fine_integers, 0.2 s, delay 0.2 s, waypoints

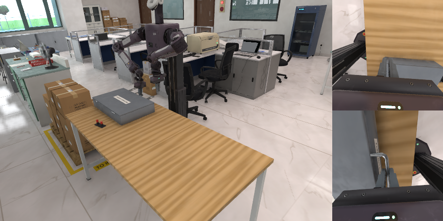R 216 -172 892, 9 0 -100, -100 -1 -9, 9. L 264 192 1043, -1 0 -100, 100 0 -1, 5. Base. Camera 1251 1528 1674, -56 -70 -44, -77 64 -5
21588,-17216,89158,-21863,21667,-1036,871,26418,19152,104343,-22147,-22214,61,502,0,0,0

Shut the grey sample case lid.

21565,-17186,89222,-21740,21798,-794,1870,26408,19136,104341,-22190,-22206,14,751,10,43,2
